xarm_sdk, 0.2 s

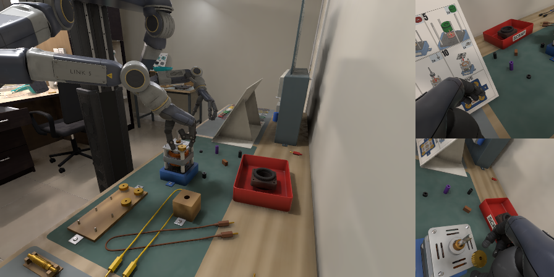R 455 -75 937, 0 0 -100, 53 85 0, 25, tips 15 19 125, 15 75 125, 6 43 74, -10 40 66, -21 39 60. L 242 306 903, 1 -42 -91, -100 -2 0, 95, tips 15 8 124, 21 -101 126, 4 -102 125, -13 -102 121, -28 -100 105. Base. Camera 855 -502 1202, -53 75 -39, 81 59 2
right.set_servo_cartesian([454.8, -74.9, 937.1, 180.0, -0.2, 147.9])
right.set_gripper_position(217)
right.move_thumb(15.0, 19.5, 124.7)
right.move_index(15.3, 74.7, 125.5)
right.move_middle(6.3, 43.3, 74.2)
right.move_ring(-10.0, 40.4, 65.9)
right.move_little(-21.4, 38.9, 59.6)
left.set_servo_cartesian([242.2, 305.8, 903.0, -179.7, -25.1, -89.0])
left.set_gripper_position(842)
left.move_thumb(15.1, 8.3, 124.2)
left.move_index(20.6, -101.5, 125.5)
left.move_middle(3.5, -102.2, 125.2)
left.move_ring(-13.0, -102.2, 121.5)
left.move_little(-27.8, -100.0, 104.7)
base.move(0.0, 0.0, 0.0)

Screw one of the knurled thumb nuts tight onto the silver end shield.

right.set_servo_cartesian([454.2, -75.1, 937.2, 180.0, -0.2, 159.9])
right.set_gripper_position(157)
right.move_thumb(15.0, 25.0, 124.7)
right.move_index(15.3, 70.2, 125.5)
right.move_middle(6.3, 43.4, 74.3)
right.move_ring(-10.1, 40.3, 65.2)
right.move_little(-20.8, 39.0, 59.0)
left.set_servo_cartesian([241.9, 305.8, 903.2, -179.7, -25.1, -89.0])
left.move_thumb(15.1, 8.1, 124.2)
left.move_middle(3.5, -102.4, 125.2)
left.move_ring(-13.0, -102.4, 121.4)
left.move_little(-28.1, -101.0, 104.4)
base.move(-0.1, -0.2, 0.0)
